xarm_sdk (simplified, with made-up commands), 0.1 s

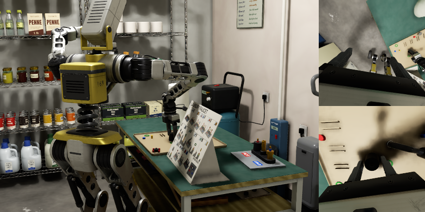R 450 -179 37, 8 -5 -100, -58 -82 0, 52. L 511 264 410, 0 0 -100, 2 -100 0, 110. Base. Camera -1358 -988 581, 88 43 -19, 44 -90 -2
right.set_servo_cartesian([449.8, -179.3, 36.6, -179.8, -5.6, -35.2])
right.set_gripper_position(401)
left.set_servo_cartesian([511.3, 263.5, 410.0, 180.0, 0.0, 1.4])
left.set_gripper_position(850)
base.move(0.0, 0.0, 0.0)

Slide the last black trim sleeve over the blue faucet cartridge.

right.set_servo_cartesian([449.5, -179.0, 36.1, -179.9, -5.8, -35.2])
left.set_servo_cartesian([511.1, 263.9, 409.4, 180.0, 0.0, 1.4])
